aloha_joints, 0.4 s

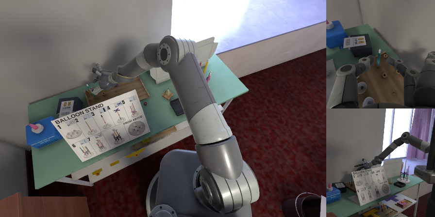R joints -25 67 27 81 -81 -25 129, 540 653 172, 6 84 -54, 100 -4 5, 33, tips 0 -29 176, 30 123 158, 0 27 178, -30 123 158. Torso joints 867. Camera 5 165 938, 48 6 -87, 12 -99 0
[-0.429, 1.161, 0.466, 1.418, -1.414, -0.438, 2.252, 0.21, 0.000, -0.029, 0.176, 0.030, 0.123, 0.158, 0.000, 0.027, 0.178, -0.030, 0.123, 0.158, 0.867]

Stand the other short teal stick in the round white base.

[-0.483, 1.237, 0.460, 1.309, -1.437, -0.430, 2.282, 0.12, 0.000, -0.020, 0.176, 0.030, 0.125, 0.157, 0.000, 0.020, 0.178, -0.030, 0.125, 0.157, 0.867]
